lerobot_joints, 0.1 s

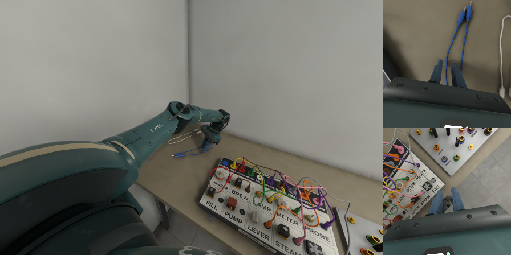R joints 115 61 -112 139 -97 83 -79, 350 -229 187, 24 -10 -97, -40 -92 -1, 22. L joints 85 22 -121 35 -74 91 160, 546 347 36, -37 22 -90, 51 86 0, 22. Torso joints 444. Base. Head 40 34. Camera 97 57 540, 63 53 -56, 64 -76 0
{"right_j1.pos": 114.6, "right_j2.pos": 60.7, "right_j3.pos": -112.0, "right_j4.pos": 139.0, "right_j5.pos": -97.3, "right_j6.pos": 83.3, "right_j7.pos": -79.0, "right_grip.pos": 20, "left_j1.pos": 84.7, "left_j2.pos": 21.8, "left_j3.pos": -121.4, "left_j4.pos": 35.0, "left_j5.pos": -73.6, "left_j6.pos": 91.2, "left_j7.pos": 160.2, "left_grip.pos": 20, "t1.pos": 443.6, "forward.pos": 0.0, "left.pos": 0.0, "turn_left.pos": 0.0, "pan.pos": 40.1, "tilt.pos": 34.4}

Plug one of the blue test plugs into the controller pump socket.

{"right_j1.pos": 114.6, "right_j2.pos": 60.7, "right_j3.pos": -112.0, "right_j4.pos": 139.0, "right_j5.pos": -97.3, "right_j6.pos": 83.3, "right_j7.pos": -79.0, "right_grip.pos": 20, "left_j1.pos": 87.6, "left_j2.pos": 23.5, "left_j3.pos": -121.2, "left_j4.pos": 38.5, "left_j5.pos": -73.6, "left_j6.pos": 92.8, "left_j7.pos": 161.5, "left_grip.pos": 20, "t1.pos": 443.6, "forward.pos": 0.0, "left.pos": 0.0, "turn_left.pos": 0.0, "pan.pos": 40.1, "tilt.pos": 34.4}
